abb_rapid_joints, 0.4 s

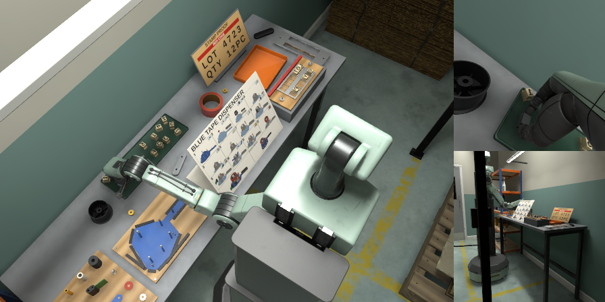R joints -101 32 75 -7 -70 12, -48 705 882, 0 3 -100, 1 100 3, 9, tips 20 36 149, 21 76 150, 8 52 90, -13 48 79. Torso joints 651. Base. Camera -364 -37 2296, 40 29 -87, 55 -83 -2
MoveAbsJ [-100.7,32.4,75.0,-7.3,-69.6,11.6], vmax, fine, tool0;
g_MoveTo 9.4;
Set_thumb [19.8,35.9,148.7];
Set_index [21.1,76.3,150.2];
Set_middle [7.9,52.5,89.6];
Set_ring [-13.4,48.5,79.4];
Set_torso [650.6];
Set_base [0.0,0.0,0.0];

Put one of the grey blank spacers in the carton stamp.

MoveAbsJ [-100.7,32.3,75.0,-7.3,-69.5,11.6], vmax, fine, tool0;
g_MoveTo 0.0;
Set_thumb [20.8,46.7,145.4];
Set_index [22.6,64.9,147.0];
Set_middle [7.8,52.5,85.6];
Set_ring [-13.4,48.5,75.9];
Set_base [-0.1,0.0,0.0];
